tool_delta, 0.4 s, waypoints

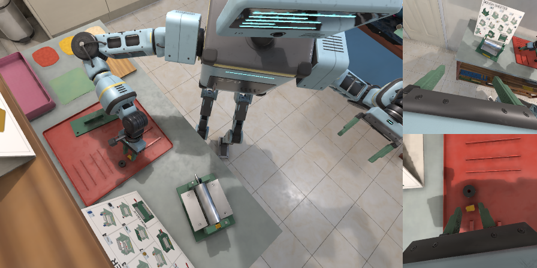R -237 903 287, -26 91 -33, -78 1 63, 38. L 565 595 242, -58 62 -52, -68 -1 74, 110. Base. Camera 947, 8 91 40, 100 -9 0

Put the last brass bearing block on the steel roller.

R495500511500500500500 L500500500500500500500 B500500500
